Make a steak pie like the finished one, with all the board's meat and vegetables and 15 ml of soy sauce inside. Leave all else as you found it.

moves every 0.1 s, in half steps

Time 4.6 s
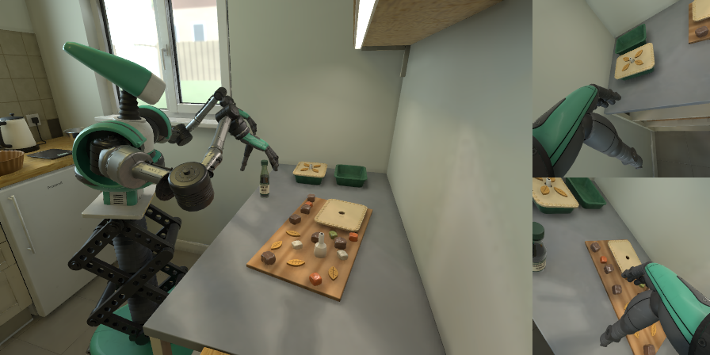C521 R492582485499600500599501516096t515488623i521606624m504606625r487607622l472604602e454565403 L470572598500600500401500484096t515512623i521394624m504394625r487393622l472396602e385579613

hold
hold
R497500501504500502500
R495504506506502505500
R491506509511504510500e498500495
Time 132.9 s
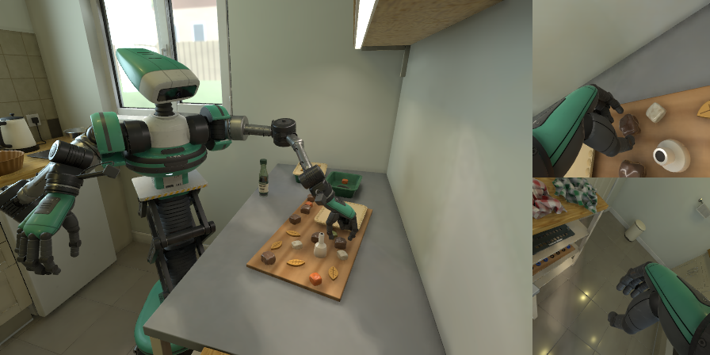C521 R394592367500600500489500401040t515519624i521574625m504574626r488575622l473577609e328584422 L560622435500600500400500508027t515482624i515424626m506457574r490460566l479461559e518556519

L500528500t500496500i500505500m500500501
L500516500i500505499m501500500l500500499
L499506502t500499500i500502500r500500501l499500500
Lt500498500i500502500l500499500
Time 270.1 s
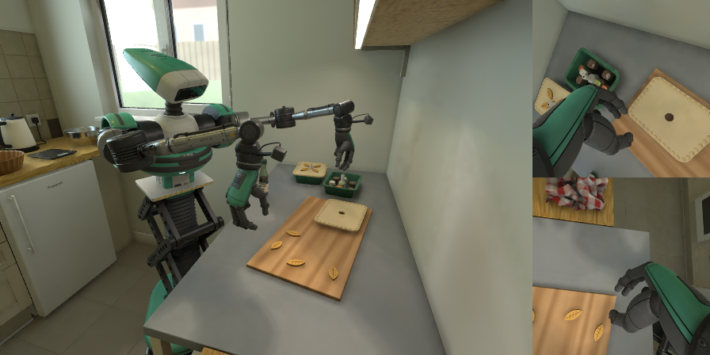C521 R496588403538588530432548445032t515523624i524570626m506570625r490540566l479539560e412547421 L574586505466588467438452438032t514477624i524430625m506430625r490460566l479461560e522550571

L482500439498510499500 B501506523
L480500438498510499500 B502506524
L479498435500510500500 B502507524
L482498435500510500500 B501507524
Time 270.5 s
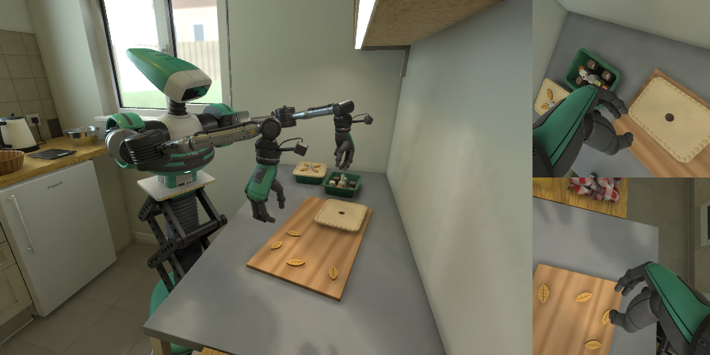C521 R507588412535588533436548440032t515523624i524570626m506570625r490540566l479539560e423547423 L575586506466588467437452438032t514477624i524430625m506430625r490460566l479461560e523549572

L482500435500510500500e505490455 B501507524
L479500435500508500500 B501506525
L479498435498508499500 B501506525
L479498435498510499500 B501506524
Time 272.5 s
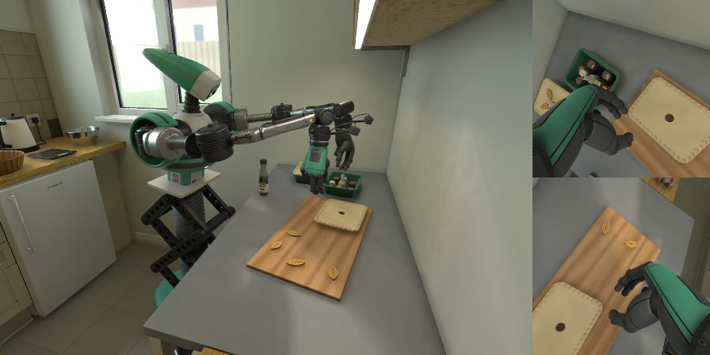C521 R546588457524588542457548424032t515523624i524570626m506570625r490540566l479539560e462547442 L575586506466588466437452438032t514477624i524430625m506430625r490460566l479461560e519546570

L492500476500504500500 B500502509
L493500478 B500502507
L495498484500502500500 B500502506
L496498489500502500500 B501501505
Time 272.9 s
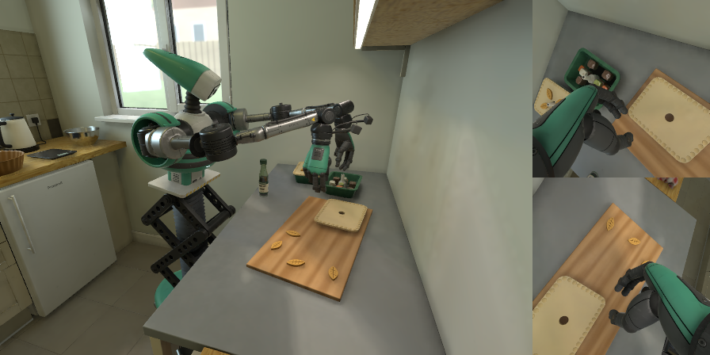C521 R548588460523588542458548423032t515523624i524570626m506570625r490540566l479539560e465547444 L575586506466588466438452438032t514477624i524430625m506430625r490460566l479461560e518546569

L498500495
L498500495 B500501501
hold
hold
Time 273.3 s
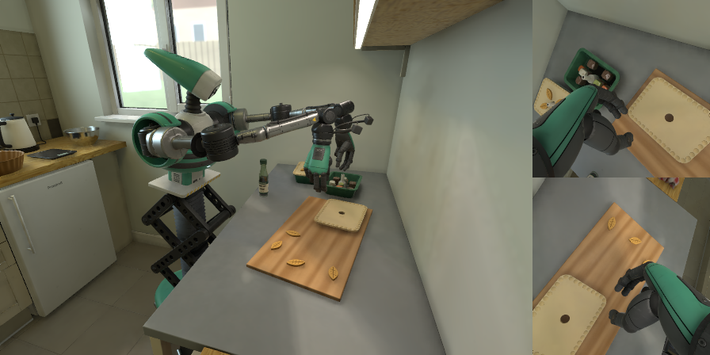C521 R549588461523588542459548423032t515523624i524570626m506570625r490540566l479539560e466547444 L575586506466588466438452438032t514477624i524430625m506430625r490460566l479461560e518546569

hold
hold
hold
R500502500 L500502500
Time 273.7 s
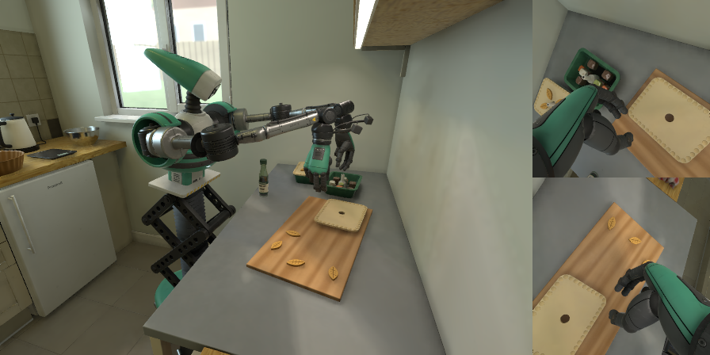C521 R549588461523588543459548423032t515523624i524570626m506570625r490540566l479539560e466547444 L575586506466588466438452438032t514477624i524430625m506430625r490460566l479461560e518546569

R500514500e507532499 L500514500e505532498
R502532501e513568497 L500532500e513564497
R502550501501500503500e515586497 L503550499501500503500e515582497
R504556500e513584491 L505558498e517588497
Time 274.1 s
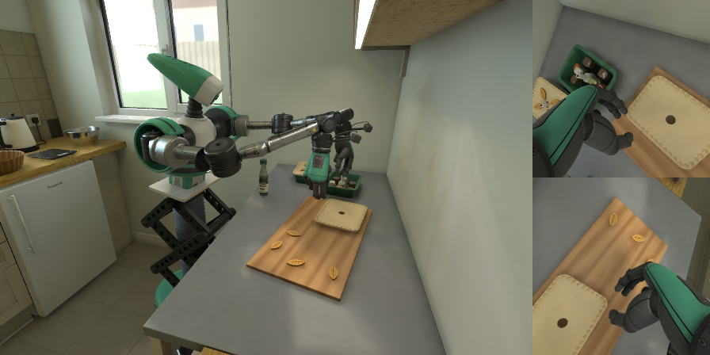C521 R549596461522588543458548423032t515523624i524570626m506570625r490540566l479539560e468559444 L575594506465588467438452438032t514477624i524430625m506430625r490460566l479461560e520557568

R503552499e510570485 L501552498e516586499
R500544500e507552481 L498542499e515578501
R497536501e506542479 L497536501e514570498
R497536501e506540479 L497536501e516562504
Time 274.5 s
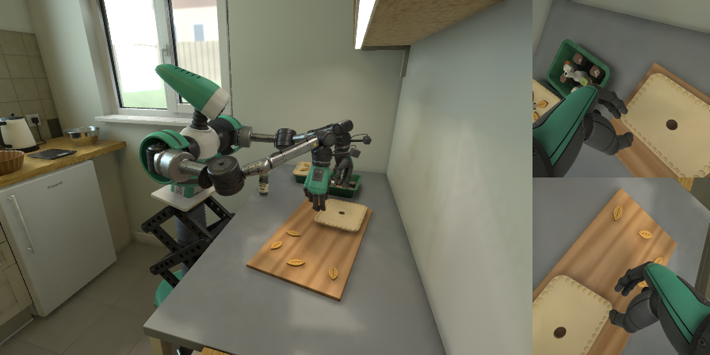C521 R549606460522588543458548423032t515523624i524570626m506570625r490540566l479539560e470572440 L575605506465588467438452438032t514477624i524430625m506430625r490460566l479461560e524575568

R499538502e505540478 L500536500e520552510
R497532501e507540477 L500530500e520542514
R497516501e505530480 L497516501498500499500e518530514
R497498501499500497500 L495498502
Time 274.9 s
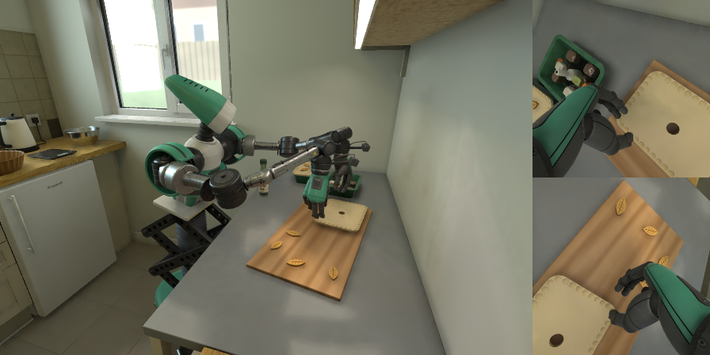C521 R549612460522588542458548423032t515523624i524570626m506570625r490540566l479539560e471581436 L575610506466588466438452438032t514477624i524430625m506430625r490460566l479461560e528585571

hold
hold
hold
hold
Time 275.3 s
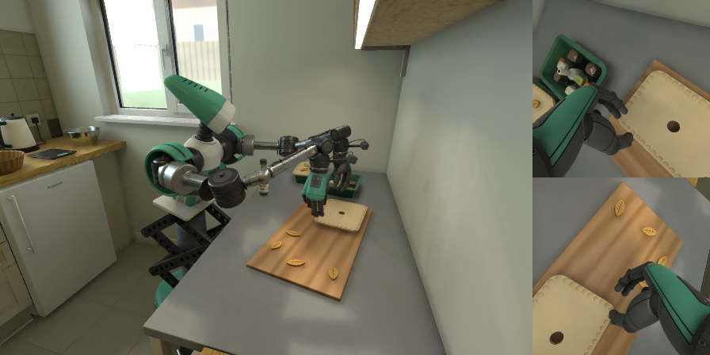C521 R548611461523588542459548423032t515523624i524570626m506570625r490540566l479539560e471580435 L574609506466588466438452438032t514477624i524430625m506430625r490460566l479461560e528585571

R509510500 L510510503501494498500
R515514501e508494511 L517514506501486498500e502494501
R523520503e510486516 L524520510502480501500e500488500
R529522501e514484521 L530522511500474500500e499486497
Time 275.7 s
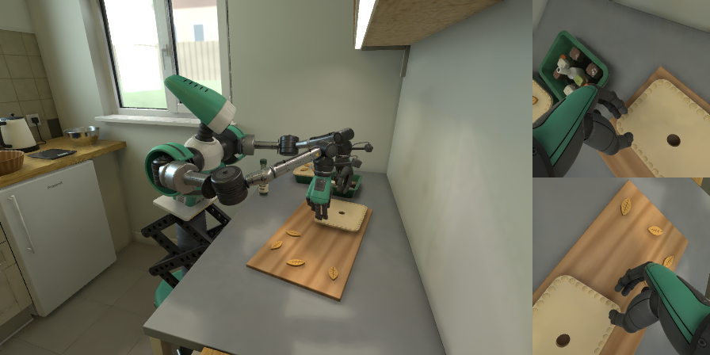C521 R553615461523588542459548423032t515523624i524570626m506570625r490540566l479539560e472579437 L579613507470588463445452431032t514477624i524430625m506430625r490460566l479461560e528584571

R529522501e515486523 L531524509500474500500e500490496
R527520500500500500500e515492523 L529522510500476500500e499496493
R520516501 L521516508500482500500
R513512500500500500500 L513510505501486498500
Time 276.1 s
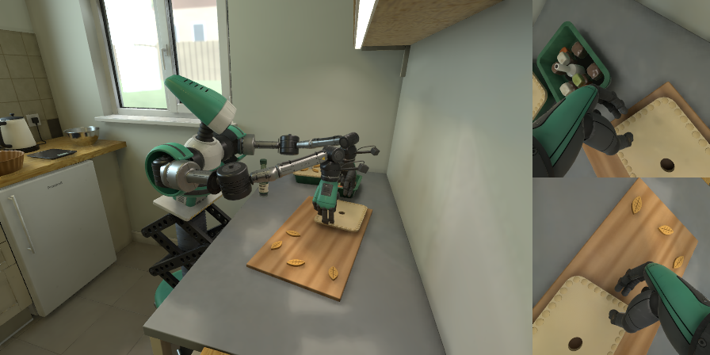C521 R558619461522588542459548423032t515523624i524570626m506570625r490540566l479539560e475577442 L585617509476588458457452423032t514477624i524430625m506430625r490460566l479461560e528582570

L505506503
R502502501 L502502501
hold
hold
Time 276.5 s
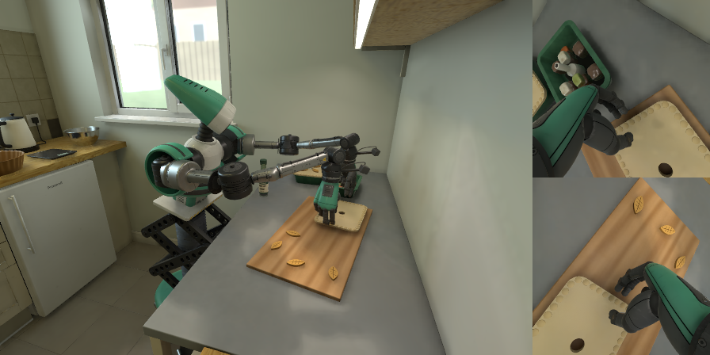C521 R558619461522588542458548423032t515523624i524570626m506570625r490540566l479539560e476577443 L585617509478588458458453422032t514477624i524430625m506430625r490460566l479461560e528583569

R501516503 L496516494
R503532504 L494530490
R503534504 L496534491
R501526503 L499526497
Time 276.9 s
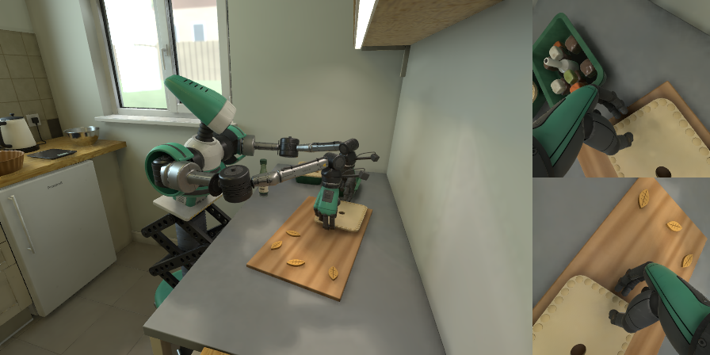C521 R559625462522588543458548423032t515523624i524570626m506570625r490540566l479539560e476580444 L585623507478588458458453422032t514477624i524430625m506430625r490460566l479461560e528585569

R499520502 L498520499
R500514500 L499514502
L499510502
L500504500
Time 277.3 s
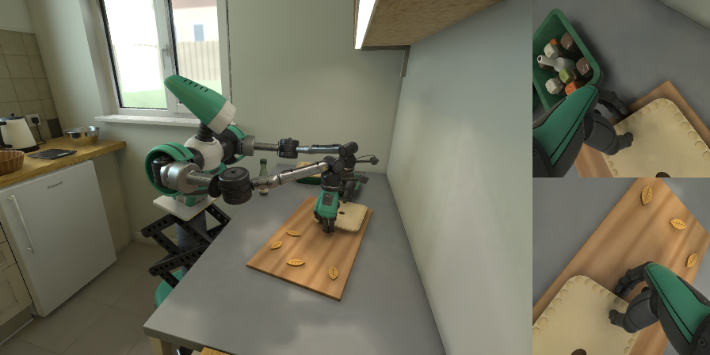C521 R559628462522588542458548423031t515523624i523569625m506570625r490540566l479539560e476581443 L585626508478588458458453422031t514477624i524431625m506430625r490460566l479461560e528587570

hold
Ri501502500 Li500498500
R500502500
R500504500 L498504499m500499500
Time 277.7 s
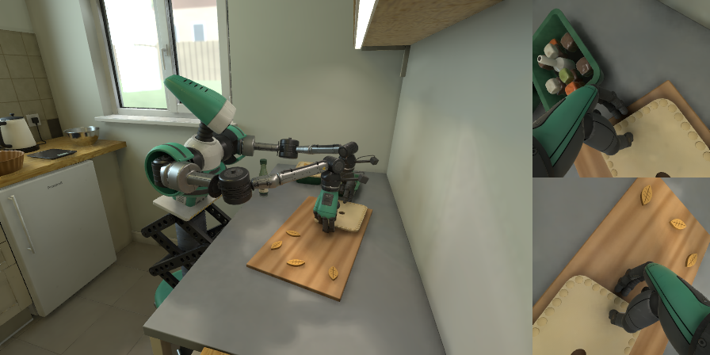C521 R559628462522588542458548423031t515523624i524569625m506570625r490540566l479539560e476582443 L585626507478588459458453422031t514477624i523431625m506430625r490460566l479461560e528587569

R500506500i500503500 L500506500i500498501
L500506500i501497501
hold
Ri500504501
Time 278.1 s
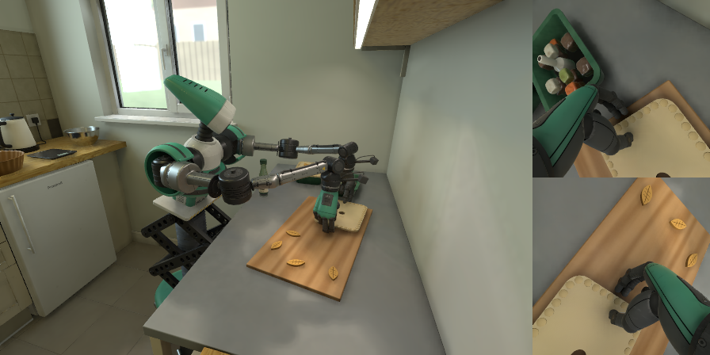C521 R559628462522588542459548423031t515523624i524568625m506569625r490540566l479539560e476582443 L585626508478588459458453422031t514477624i524432625m506430625r490460566l479461560e528587569

Ri500505501m500502501 Li501496501m500498501
R502506501 Li500495501
R502508501i501505501
R500510500m501502501 Li500494501
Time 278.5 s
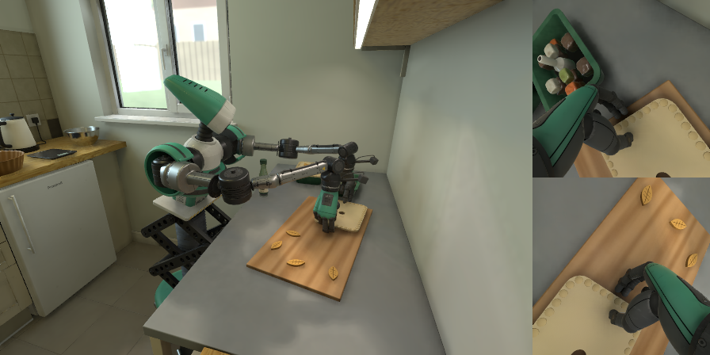C521 R559628462522588542459548422031t515523624i523568625m506569625r490540566l479539560e476582443 L585626508478588459458453422031t514477624i524431625m506430625r490460566l479461560e528587569

Ri501506501 Lm500498501
R502510501m501503501 Li501494501
Ri501507502
Ri500508502m500504502
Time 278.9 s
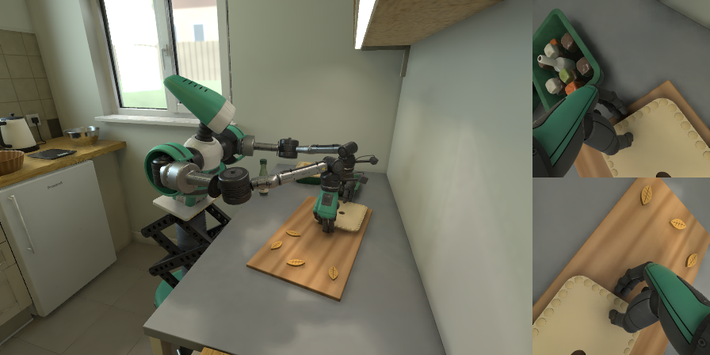C521 R559628462522588542459548422030t515523624i524568625m507569625r490540566l479539560e476582443 L585626508478588459458453422032t514477624i524431625m506430625r490460566l479461560e528587569

Li501494501
R504504506i500509502m500504502 L500506496
R505498512m500505501 L498506495i501493501
R505498512i501508501 L496506491
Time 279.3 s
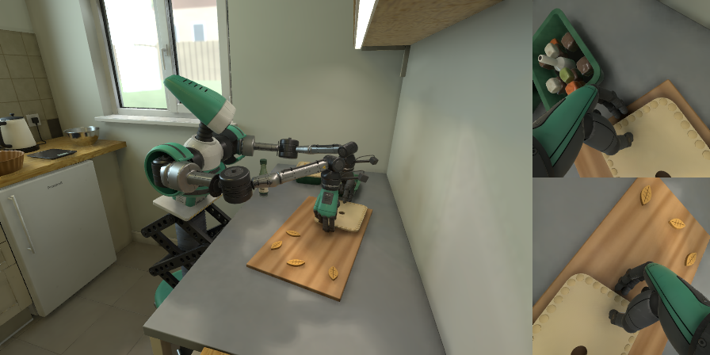C521 R559627463522588542458547422035t515523624i524573626m507573626r490540566l479539560e477581444 L584626507478588459458453422033t514477624i524429625m506429626r490460566l479461560e528587569

R505502507m500500499 L495506488496500503500
Ri500502500m500497499 L496506489489500508500
L498506495481502511500i500496501m500501499
R504506502i500499500 L499506497478502512500i500497501
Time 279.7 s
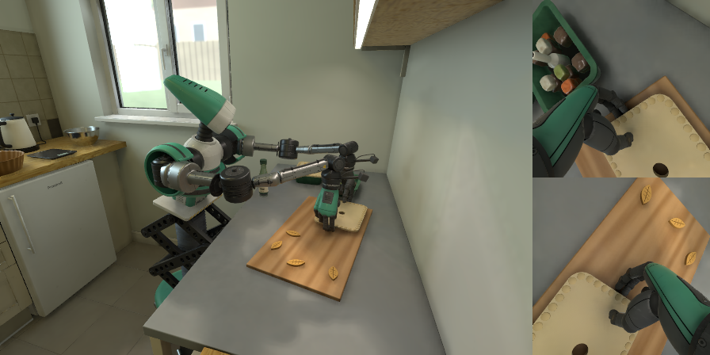C521 R559627464522588542458547422035t515523624i524575626m506571625r490540566l479539560e477581445 L584625506474583451460445427034t514477624i524428625m506429626r490460566l479461560e528588570

L498506495480500512500
Ri500498500 L496506491487500509500i500497501
L494506486i501497501m500501500
Ri500498500m500499500 L491506482m500502500
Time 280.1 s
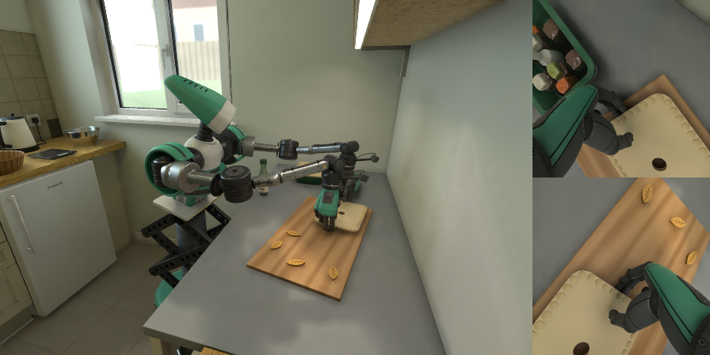C521 R560627464522588542458547422034t515523624i524572626m506572625r490540566l479539560e477581445 L583624505471579445463438431034t514477624i524428626m506428625r490460566l479461560e528589572

L489506481t501498500i500499500m500501500
R502502501i501499499 L495508488t501496500i500501500m500499500
Ri501499499m500498499 L498508495i500501500
R502504501 L499508497t500496500i500501500
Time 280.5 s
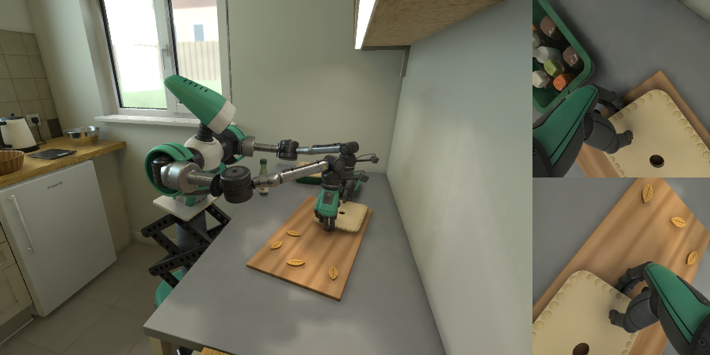C521 R560627464522588542458548423033t515523624i524571625m507571625r490540566l479539560e477581445 L583625504471579445463438431029t515473624i524429626m506431624r490460566l479461560e528589571

R501506498 L498510499t500497500
R501506498 L500510500t500497500
R500508500 L500512500t500497500
Ri500501500 Lt500497500
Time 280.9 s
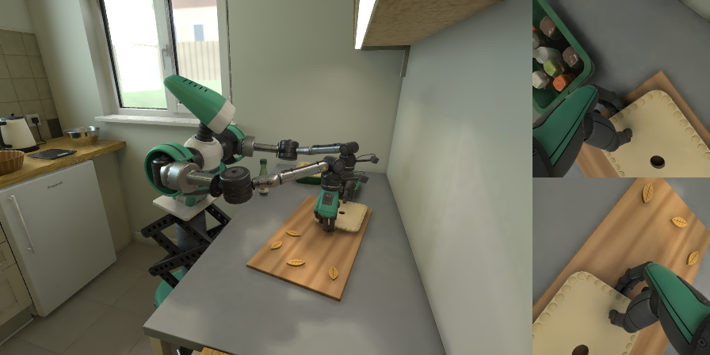C521 R559628463523588542458548423031t515523624i524569624m506569624r490540566l479539560e477582445 L583625504471579445463438431023t515470624i524431625m506432624r490460566l479461560e528590572

Ri499501501m500501501 Lt500497500
Ri499502501 L501510498t500497500
Lt499497500
Ri500503501 Lt499497500
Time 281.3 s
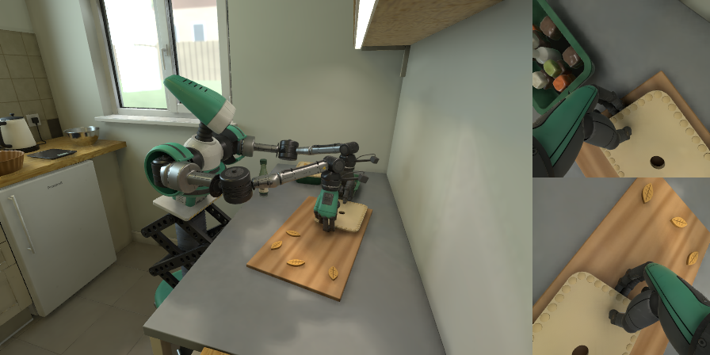C521 R559628463523588542459548423031t515523624i523568625m506569625r490540566l479539560e477582445 L583625504471579445463438431019t515466624i523431625m506433624r490460566l479461560e528590571

Rm500502501 Lt500497500
Ri500504501 Lt500497500
Lt500497500
Ri500504501 Lt500497500
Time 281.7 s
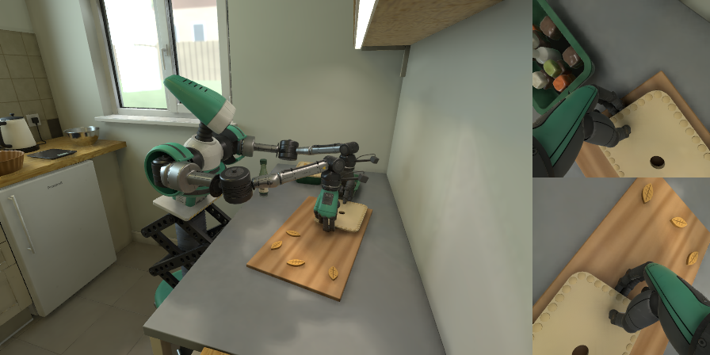C521 R559628463523588542459548423031t515523624i523569625m506569625r490540566l479539560e477582445 L583625504471579445463438431017t515464624i523431625m506433624r490460566l479461560e528590571

R504508504m500502501 L500510500t500500499i500501500m500498501
R505508507503500499500i500505501 Lt501496499i500503500m500500501r500500499l500500499
R504508506512500495500m500502501 Lt501495498i500503499r500500497l500500497
R502508505520500492500i501504501 L501510498t501494498
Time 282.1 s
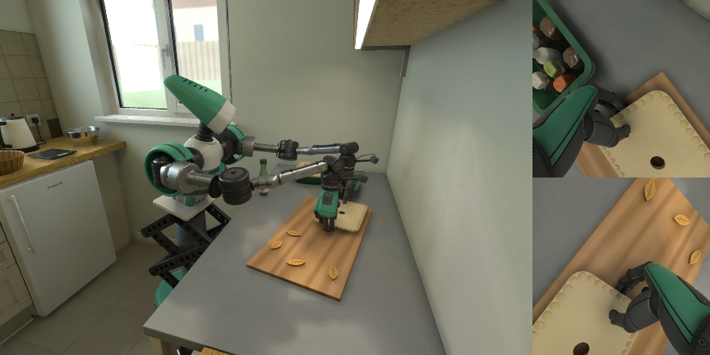C521 R560627464525585546460552425032t515523624i523570625m506571626r490540566l479539560e476582444 L583625504471579445463438431014t515463624i524432625m506435624r490460564l479461558e528590572

R503508504523498489500 Lt500494498i500503499m500499500r500500497
R505508507521498490500 Lr500500497l501499498
R508508511514500494500 Ll501499498
R510510516 Lr500500497l500499498
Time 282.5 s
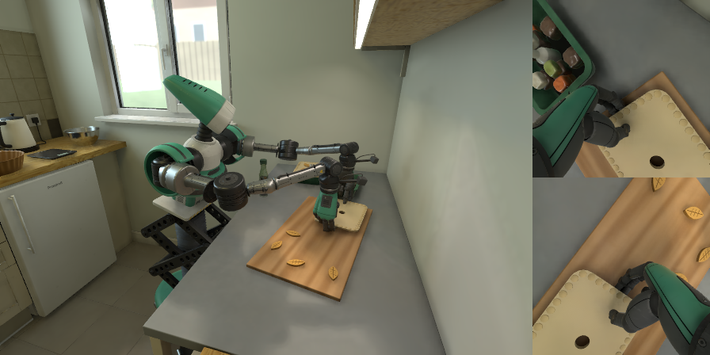C521 R560626465529578555463562431033t515523624i524572626m506571626r490540566l479539560e473585439 L583625504471579445463438431013t515462623i524432625m506435624r491460561l479460555e528590572

R511510519i501501500 Ll500500498
R510510516m500501500
R509508513 Lr499499498l500499498
R509508513t500502500m500497499
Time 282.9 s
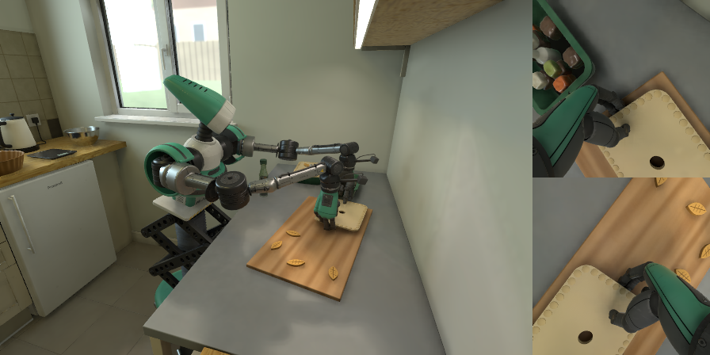C521 R561626467529578555462562431033t515523624i524572625m506570625r490540566l479539560e474585441 L583625505471578445463438431013t515462623i524432625m506435623r490459558l479459553e528590572

Rt500504500i499500500m500495500 L499508497
R504508504m500495500
R502508501t500503500m500495500 L499506497t501496499m500499501r500499499
Rt500503501m500495500
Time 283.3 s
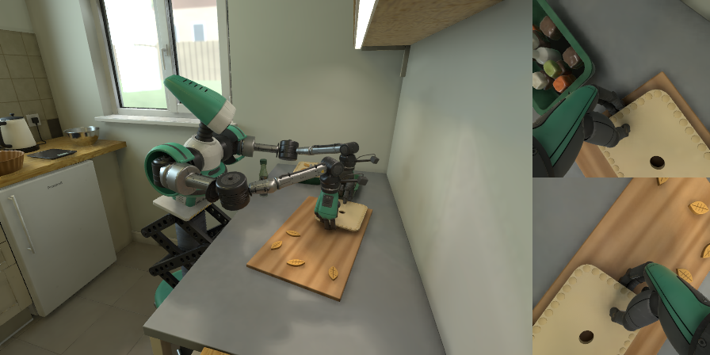C521 R561627467530578555463563432025t515527624i523570625m506564625r490540566l479539560e475585441 L583625505471578445463438431013t515462623i524432625m506435624r490459557l478459552e528590572

R501506503m500495500
Rt500504500m500499500e499492497
Rt500505500m500501500
Rt500506500
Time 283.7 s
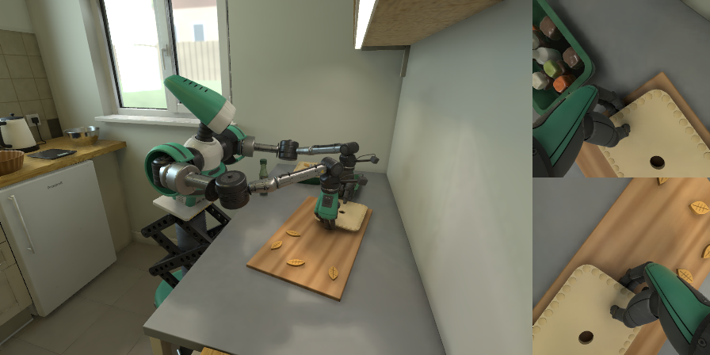C521 R561627467530578556463563432020t516532625i523569625m506564626r490540566l479539560e474584440 L583625505471578445463438431013t515462624i524432625m506435624r490458557l478459552e528590572

hold
Rt499505500
Rt499506500
Rt500502499m500498499
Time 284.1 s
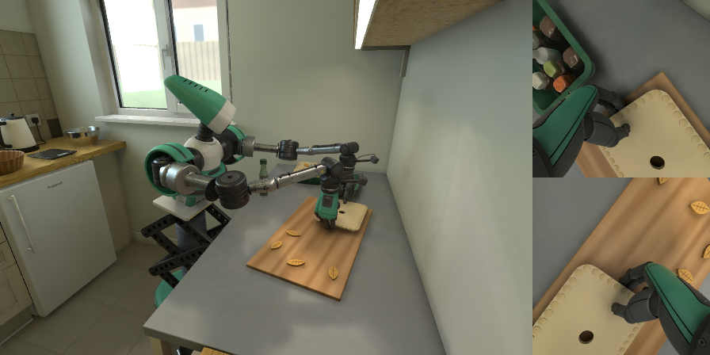C521 R561627467530578556463563432016t515536625i523570625m506564626r490540566l479539560e474584440 L583625505471578445463438431013t515462624i524432625m506435624r490458557l478459552e528590572

R500504500t501505498i500500501m500496498r500500499l500500499 L499504497
Rt501506497i500499500m500494498r500500497l500500497 L499502497
R498502499i500499500m500496499 L499498497
R498500499r500500497 L499496497
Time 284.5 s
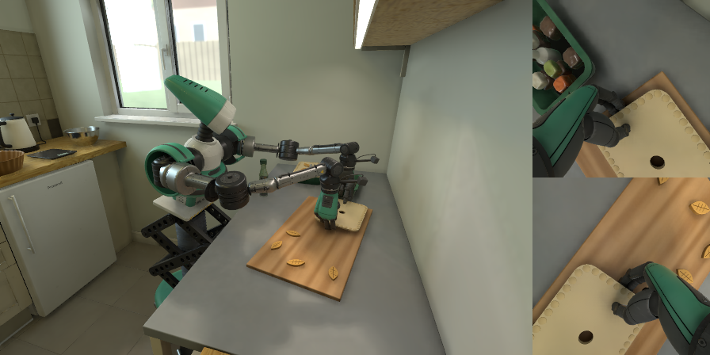C521 R561627467530577556463563432014t516537624i523569625m507562625r490540563l479539557e474584440 L583625504471578445463438431013t516462623i524432625m506434624r490458557l478459552e528590572

R499494497i500499500r500500497l501501497 L499492497
R498488499 L499486497t500497499m500501499
R500482500i500498500r500500497 L498482499m500500499e503484499
R500480500r500501497l500500498 L497482501
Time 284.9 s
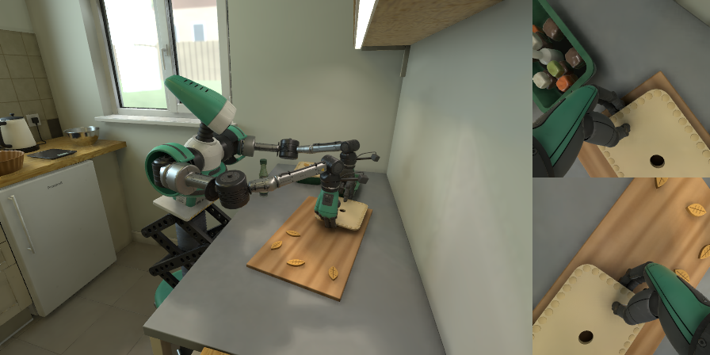C521 R561625467529577556463563432014t516537624i523570625m507562625r490540560l479540555e474583440 L583622504470578445463437431013t516461623i524432625m506434624r490458557l478459552e528588572

R499486502 L499488502
L500494500
Ri500497499r500501499l500501499
Lm500501500
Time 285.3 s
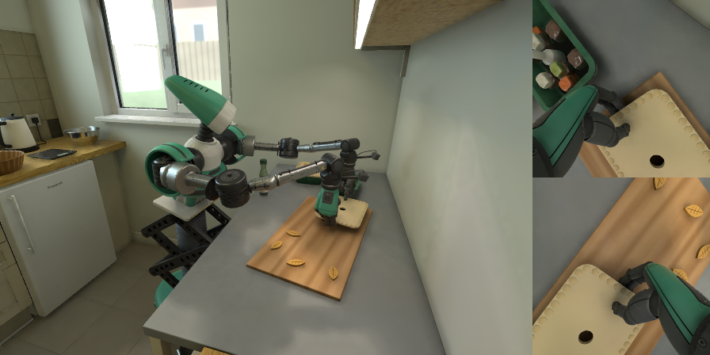C521 R561624467529577556463563432013t516538624i524569625m507562625r490541558l478540553e474582440 L583621504470578445463437431014t516461623i524432625m506434624r490458557l478459552e528587572

R498498499 L498496499
R494482499 L494482499
R487462498 L488464496
R471454492 L473454491503502499500
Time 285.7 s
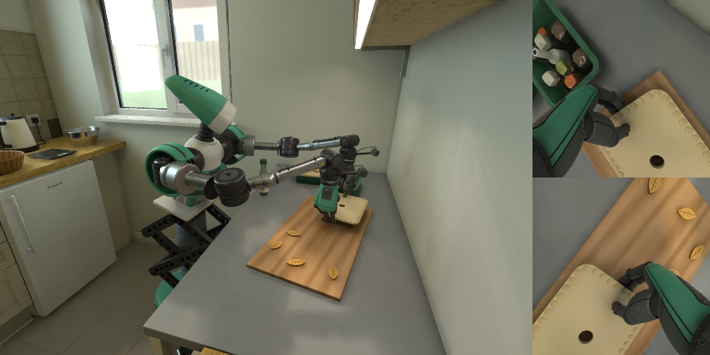C521 R560618466530577556463563432013t516538624i524569625m507562625r490542558l478541553e473581439 L581616504470578445463437431013t516461623i524432625m506434624r490458557l478459552e528586571

R454456485499502502500 L457454483503504499500
R438466480499504502500 L445462476500504500500i499504499e501486512
R430476478500504500500 L437474475500504500500e502480519
R426480478500504500500e445492441 L434480475500506500500e502476519
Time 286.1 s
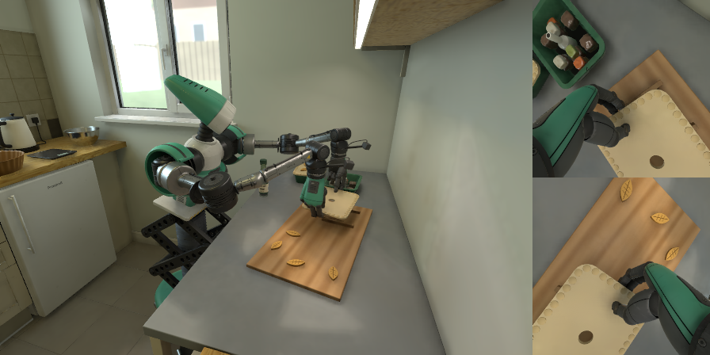C521 R546611462532577555461563433013t516538624i524569625m507563625r490542558l478541553e465580428 L569609498469579446461438432013t515461623i524432625m506434624r490458557l478459552e528582574

R426482478499504502500e440476445 L433482473499506502500e500472513
R429482477499504502500e439472451 L435482474499504502500e499468511
R432484479501504503500e442484459 L438482476500506500500e498472504
R444488483501504503500 L449486481e498478499
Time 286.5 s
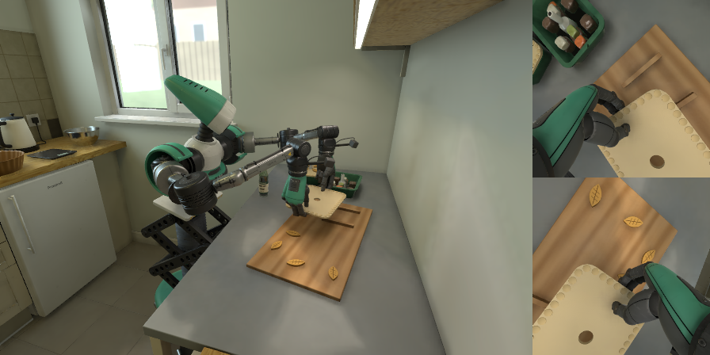C521 R532607457533578554459563434013t516538624i524569625m507563625r490542558l478541553e452576417 L555606493467578447458438434013t515461623i523432625m506434624r490458557l478459552e528576576

R459490488 L464488486e497478501
R478496495 L481494493t500498500e499484497
L494498499501502503500
Rt500503499r500501499
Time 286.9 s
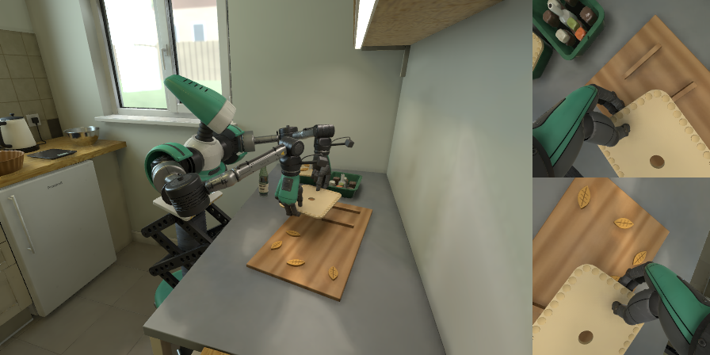C521 R528607456533578554458563435013t516538624i524569625m507563625r490542558l478541553e447576415 L552605491466578448458438434013t515461624i523432625m506434624r490458557l478459552e528573576

hold
hold
B500508505
B500522513
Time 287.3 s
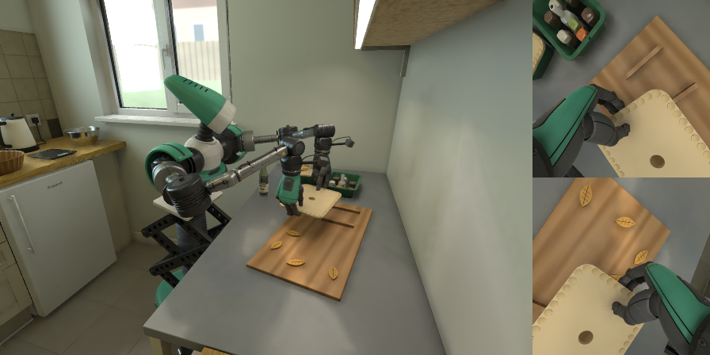C521 R529607457533577555459564435013t516537624i524569625m507563625r490543557l478541552e449576416 L552605494466578448459438433013t515461624i523432625m506434624r490458557l478459552e528573578

B500538521
L506500514498500499500 B500548527
Lt499497499 B500552530
B500548528
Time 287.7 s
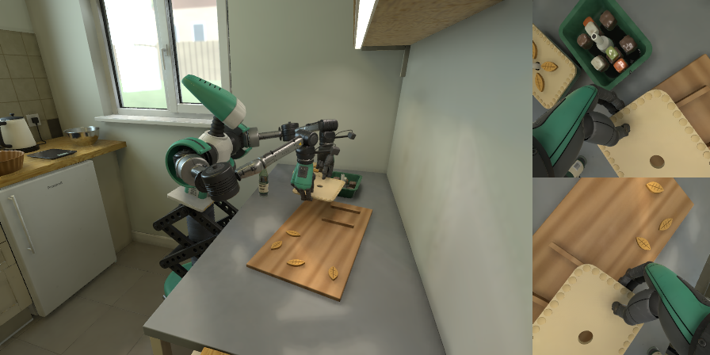C521 R544607489528578556464563431014t516537624i524569625m507563625r490543557l478541552e465576436 L565605527471578445464437431013t515461624i523432625m506434624r490458557l478459552e532573604

B500539522
B500524514
hold
hold
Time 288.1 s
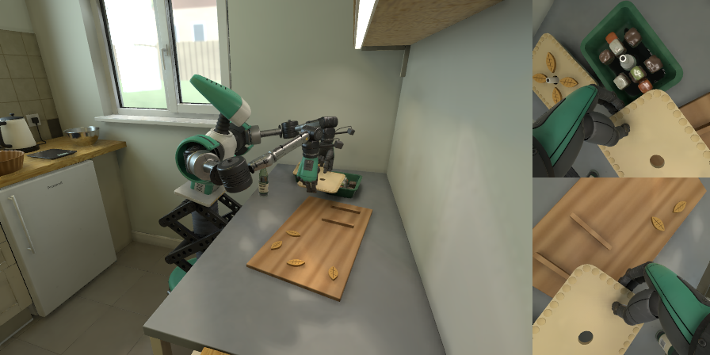C521 R549607501526578557467563429014t516537624i524569625m507563625r490543557l478541552e474576450 L568605540473578443467437430013t515461624i523432625m506434624r490458557l478459552e533573620

L496498489
hold
R501498507
hold
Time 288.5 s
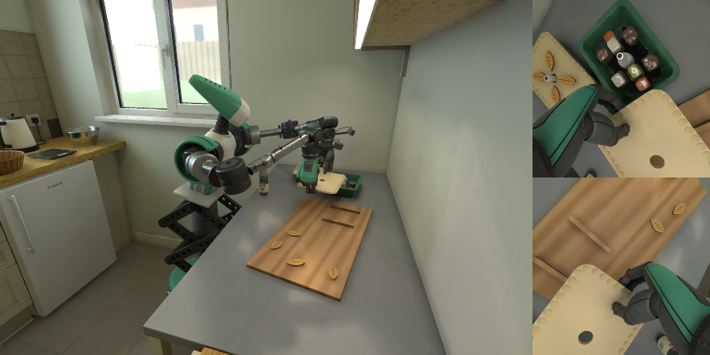C521 R548607500526578557467563430014t516537624i524569625m507563625r490543557l478541552e474576449 L568605539473578444467438429013t515461624i523432625m506434624r490458557l478459552e533573619

hold
hold
hold
hold
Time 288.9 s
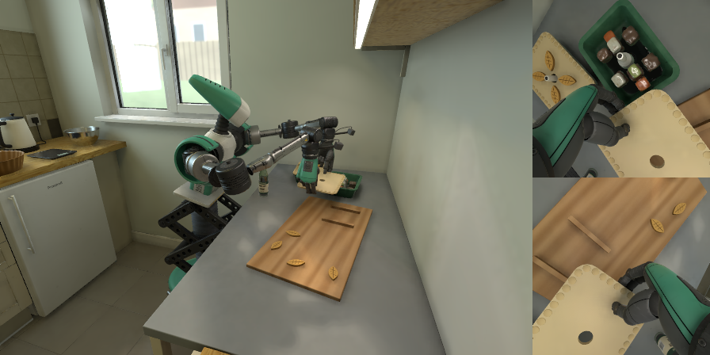C521 R548607500526578557467563430014t516537624i524569625m507563625r490543557l478541552e474576449 L568605538473578444467438429013t515461624i523432625m506434624r490458557l478459552e533573620

R515498519 L515498519
R530498538 L532498539
R544498554 L544500554
R550498561 L551500559
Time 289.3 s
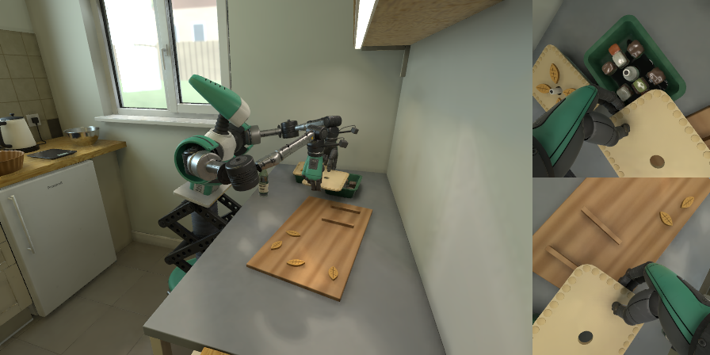C521 R556607508526578558467563430014t516537624i524569625m507562625r490543557l478541552e481575455 L575605547473578444467438429013t515461624i523432625m506434624r490458557l478459552e533574623

R553498563 L553498563t500498499
R553498563 L553498563
R552498562 L552498562
R552498562e539484569 L553500563i500504500e496492512
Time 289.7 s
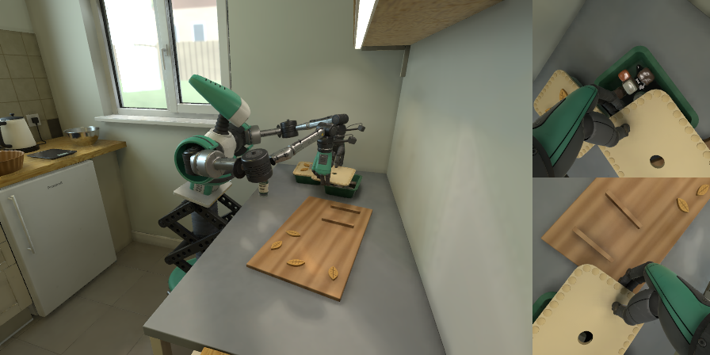C521 R567607522525578558466563430014t516537624i524569625m507562625r490543557l478541552e492574469 L587605561472578444467437429013t515461623i523432625m506434624r490458557l478459552e532574627

R552498562499502497500 L553500563
R551500559 L551502559
R545510552 L545510552
R538516544 L538518544
